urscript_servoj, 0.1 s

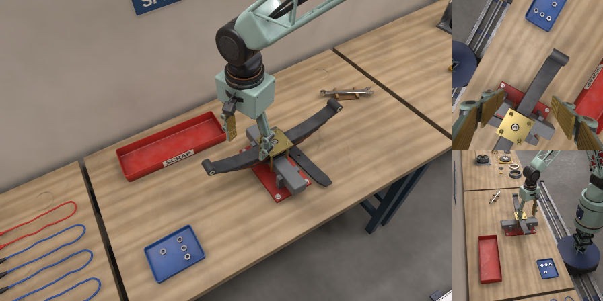R joints -20 31 102 1 46 -91, 732 265 239, 0 2 -100, 93 36 1, 104. Torso joints 158. Base. Camera 224 538 960, 57 -23 -79, -48 -87 -9
servoj([-0.3549, 0.5450, 1.7842, 0.0203, 0.8053, -1.5962])
rq_move(105)
set_torso([0.158])
set_base([0.000, 0.000, 0.0000])

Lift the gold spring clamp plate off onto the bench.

servoj([-0.2751, 0.5523, 1.8080, 0.0008, 0.7839, -1.4484])
set_base([0.000, 0.000, -0.0003])
